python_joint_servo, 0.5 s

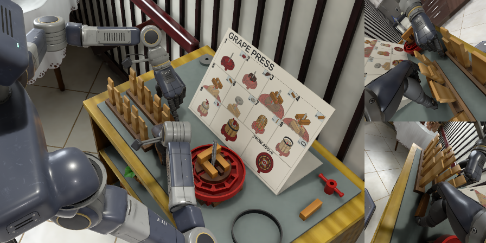R joints 34 50 -85 99 59 -64 -15, 413 20 31, 0 0 -100, 29 96 0, 45, tips 15 7 124, 15 89 125, 6 44 67, -10 40 60, -21 40 55. L joints 42 73 -88 72 108 -70 -69, 515 136 63, 0 0 -100, 4 100 0, 66, tips 15 9 124, 15 -101 125, 6 -43 74, -10 -40 66, -21 -39 60. Torso joints 601. Base. Camera -27 -725 1143, 38 55 -75, 82 -57 0
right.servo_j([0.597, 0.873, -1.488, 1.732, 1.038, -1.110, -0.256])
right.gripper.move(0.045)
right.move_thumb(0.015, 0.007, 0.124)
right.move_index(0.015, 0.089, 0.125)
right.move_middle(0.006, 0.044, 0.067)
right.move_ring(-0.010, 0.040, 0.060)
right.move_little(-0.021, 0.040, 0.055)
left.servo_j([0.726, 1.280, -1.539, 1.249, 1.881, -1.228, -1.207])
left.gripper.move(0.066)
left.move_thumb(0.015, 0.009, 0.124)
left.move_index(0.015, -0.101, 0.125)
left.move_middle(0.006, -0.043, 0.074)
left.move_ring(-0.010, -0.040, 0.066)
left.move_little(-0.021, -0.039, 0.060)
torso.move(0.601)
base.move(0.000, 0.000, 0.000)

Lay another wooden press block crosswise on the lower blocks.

right.servo_j([0.556, 0.978, -1.384, 1.856, 1.013, -1.239, 0.010])
right.gripper.move(0.030)
right.move_thumb(0.016, 0.022, 0.123)
right.move_index(0.016, 0.073, 0.125)
right.move_middle(0.006, 0.045, 0.063)
right.move_ring(-0.010, 0.041, 0.057)
right.move_little(-0.021, 0.041, 0.051)
left.servo_j([0.726, 1.278, -1.540, 1.249, 1.879, -1.227, -1.208])
left.move_index(0.015, -0.103, 0.125)
left.move_middle(0.006, -0.043, 0.075)
left.move_little(-0.021, -0.039, 0.059)
torso.move(0.602)
